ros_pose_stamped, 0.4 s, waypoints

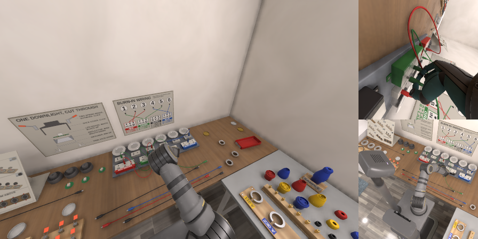R 637 53 66, 88 1 -48, 0 100 2, 1, tips 16 29 90, 17 47 92, 5 38 52. Base. Camera 20 122 756, 75 -34 -57, -42 -91 0
pose: {position: {x: 0.6373, y: 0.0533, z: 0.0661}, orientation: {x: 0.004, y: 0.859, z: 0.011, w: 0.512}}
gripper: {position: 0.0012}
thumb: {thumb_x: 0.0158, thumb_y: 0.0287, thumb_z: 0.0898}
index: {index_x: 0.0167, index_y: 0.0472, index_z: 0.0915}
middle: {middle_x: 0.0054, middle_y: 0.0378, middle_z: 0.0522}
base: {forward: 0.0000, left: 0.0000, turn_left: 0.000}

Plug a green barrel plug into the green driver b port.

pose: {position: {x: 0.6373, y: 0.0520, z: 0.0625}, orientation: {x: 0.004, y: 0.859, z: 0.010, w: 0.511}}
gripper: {position: 0.0000}
thumb: {thumb_x: 0.0165, thumb_y: 0.0424, thumb_z: 0.0832}
index: {index_x: 0.0186, index_y: 0.0336, index_z: 0.0835}
middle: {middle_x: 0.0054, middle_y: 0.0379, middle_z: 0.0521}
base: {forward: 0.0000, left: -0.0001, turn_left: 0.000}
